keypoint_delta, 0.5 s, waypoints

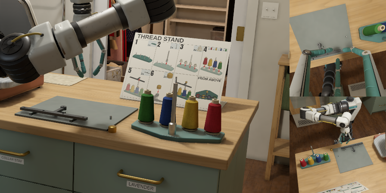R -179 337 1606, 9 99 8, 45 3 -89, 40, tips 0 -27 199, 23 13 199, -23 13 199. Base. Camera 1414, 1 25 97, 100 -6 0

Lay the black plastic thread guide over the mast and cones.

R399550520465502479493499487t500501500i500500500m500500500 B500500500
